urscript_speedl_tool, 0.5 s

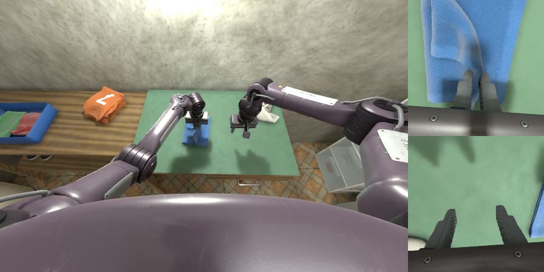R 173 647 400, 0 99 12, -100 0 0, 52. L -34 702 455, 1 100 4, 100 0 -8, 9. Base. Head 0 60. Camera 778, 0 87 50, 100 0 0

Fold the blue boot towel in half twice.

speedl(in_tool([0.000, 0.000, 0.000, 0.00, 0.00, 0.00]), a=5) # right
rq_move(134) # right
speedl(in_tool([-0.001, 0.037, 0.053, 0.00, -0.05, 0.00]), a=5) # left
rq_move(244) # left
set_base([0.000, 0.000, 0.000])
set_head([0.00, 0.00])
